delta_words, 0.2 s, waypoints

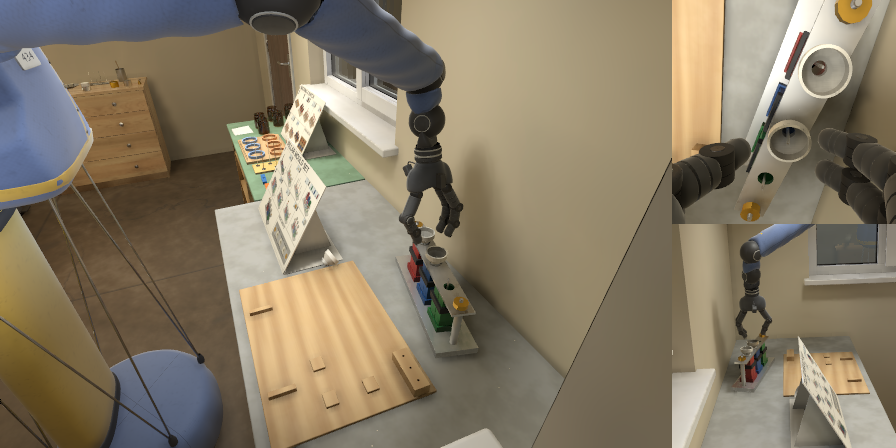R 211 515 747, 10 98 -17, 90 -1 44, 58, tips 0 -41 176, 15 39 178, -15 40 178. Base. Camera 1471, -2 54 84, 100 4 0

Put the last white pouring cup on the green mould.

R left 25 up 11 away 23 tipnear 2 ccw 36 open 1t500499500i500499500m500500500 B500500499
